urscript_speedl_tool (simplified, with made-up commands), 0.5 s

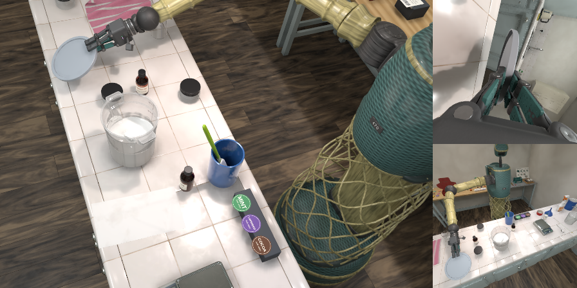R -313 1213 1204, -86 36 -36, -33 -93 -14, 10. Camera 1359, 10 83 55, 99 -12 0

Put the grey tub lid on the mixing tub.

speedl(in_tool([0.114, 0.119, -0.092, -0.33, 0.32, -0.03]), a=5)
rq_move(255)
